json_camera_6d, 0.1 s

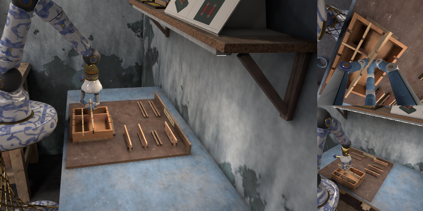R -316 8 1301, -11 87 48, 96 -4 28, 0, tips 0 -12 146, 5 4 145, -5 4 146. Base. Camera 666, 6 -91 -42
{"arm": {"position": [-0.316, 0.008, 1.301], "rotation": [-0.259, -0.493, 0.830, 0.960, -0.036, 0.278], "gripper": 0.000, "thumb": [0.000, -0.012, 0.146], "index": [0.005, 0.004, 0.145], "middle": [-0.005, 0.004, 0.146]}, "base": [0.000, 0.000, 0.000]}

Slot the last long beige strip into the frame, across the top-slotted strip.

{"arm": {"position": [-0.315, 0.012, 1.301], "rotation": [-0.260, -0.476, 0.840, 0.960, -0.036, 0.277], "gripper": 0.028, "thumb": [0.000, 0.013, 0.129], "index": [-0.023, -0.013, 0.119], "middle": [0.023, -0.013, 0.119]}, "base": [0.000, 0.000, 0.000]}
